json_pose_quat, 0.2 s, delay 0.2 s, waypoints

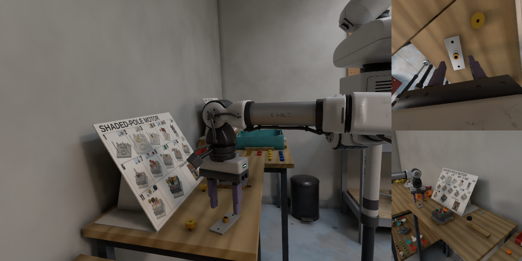R 581 301 46, 0 -1 -100, 94 -33 0, 53. Base. Camera 470 806 304, 32 -94 -13, -95 -31 -7
{"arm": {"position": [0.581, 0.301, 0.046], "rotation": [0.002, 0.815, 0.580, -0.002], "gripper": 0.053}, "base": [0.000, 0.000, 0.000]}

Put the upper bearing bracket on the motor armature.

{"arm": {"position": [0.579, 0.305, 0.042], "rotation": [0.000, 0.815, 0.579, 0.000]}}
